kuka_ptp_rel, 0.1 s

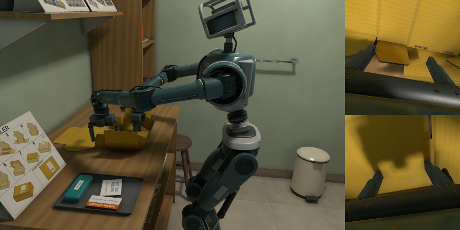R joints 74 21 -95 87 74 -78 66, 466 -60 15, 2 0 -100, 4 -100 0, 90. L joints 80 16 -92 53 88 -83 -51, 576 128 54, -7 -1 -100, -100 -2 7, 110. Torso joints 395. Base. Camera 111 1383 649, 11 -94 -34, -99 -12 2

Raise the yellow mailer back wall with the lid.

R: GRIP(90.4)
L: PTP_REL {A1 0.59, A2 0.48, A3 0.53, A4 0.94, A5 1.03, A6 -2.04, A7 0.36}
L: GRIP(109.8)
